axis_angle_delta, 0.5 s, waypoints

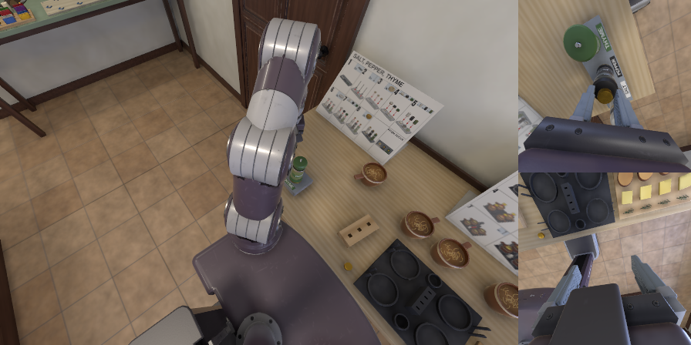R 240 -332 1173, 0 -1 -100, 0 -100 1, 94. L 350 414 1040, 1 1 -100, -82 57 0, 36. Base. Head 55 60. Camera -21 55 1692, 29 41 -87, 82 -57 0

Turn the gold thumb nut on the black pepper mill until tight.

right position: 0.0 0.0 0.0; rotation: 0.97 0.25 0.02 0.6
left position: 0.0 0.0 0.1; rotation: -0.02 0.00 1.00 63.8
base: 0.0 0.0 0.0
head: -0.1 0.0
